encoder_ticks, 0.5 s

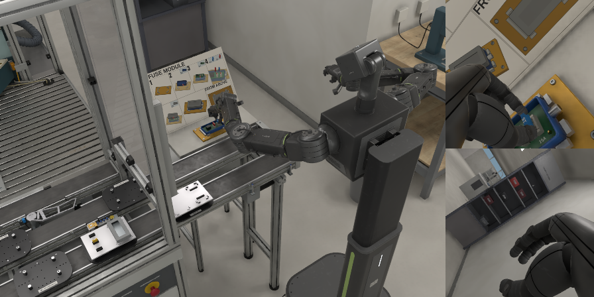R joints 60 75 -73 135 1 -71 73, 523 -297 189, 57 -28 -78, 81 3 58, 26, tips 13 20 104, 20 58 105, 5 59 105, -8 34 55, -18 33 50. L joints 68 24 -68 53 44 -56 31, 720 209 48, 2 7 -100, -100 1 -2, 6, tips 12 -26 105, 13 -52 105, 6 -38 53, -8 -36 47, -18 -35 43. Torso joints 860. Base. Camera -791 1068 1420, 65 -37 -67, -54 -84 -6
2727,2897,1218,3583,2061,1237,2883,26,13,20,104,20,58,105,5,59,105,-8,34,55,-18,33,50,2823,2325,1276,2654,2553,1414,2401,6,12,-26,105,13,-52,105,6,-38,53,-8,-36,47,-18,-35,43,860,0,0,2048

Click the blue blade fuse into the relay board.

2728,2894,1218,3579,2062,1238,2881,26,13,20,104,20,58,105,5,59,105,-9,34,55,-18,33,49,2800,2342,1274,2685,2517,1450,2432,0,17,-63,85,21,-17,83,6,-37,52,-9,-36,47,-18,-34,43,859,0,0,2048
